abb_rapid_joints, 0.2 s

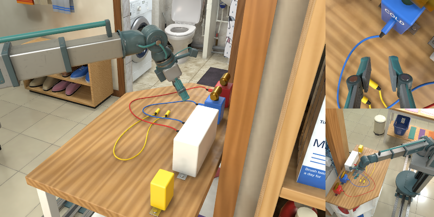R joints -44 95 119 133 -1 -68 3, 643 557 92, 35 30 -89, 66 -75 0, 26. Torso joints 603. Base. Camera 946 -308 575, -34 79 -51, 91 41 2
MoveAbsJ [-43.6,94.9,119.4,132.9,-1.4,-67.7,2.8], vmax, fine, tool0;
g_MoveTo 26.3;
Set_torso [603.3];
Set_base [0.0,0.0,0.0];

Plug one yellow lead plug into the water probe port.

MoveAbsJ [-41.7,94.9,112.7,126.1,5.6,-68.7,-12.6], vmax, fine, tool0;
